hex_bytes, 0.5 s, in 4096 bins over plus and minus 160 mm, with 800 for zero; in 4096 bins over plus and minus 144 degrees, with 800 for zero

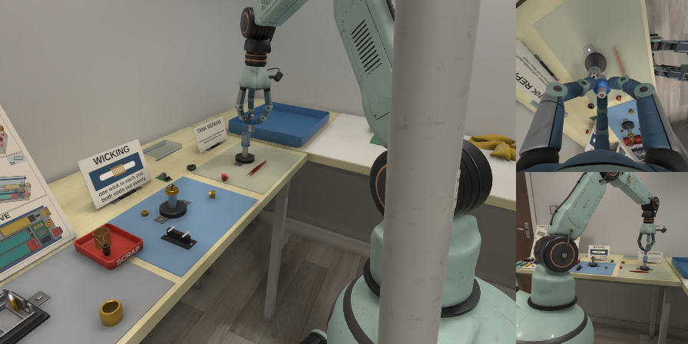R 1 270 904, 0 100 -1, 16 -1 -99, 21, tips 0 -19 146, 16 9 146, -17 10 146. Base. Camera 407, 3 44 90, 100 -6 0

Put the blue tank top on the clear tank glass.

77179789B8007FF7DCF418007CA81E83782082C7B5826832800800800
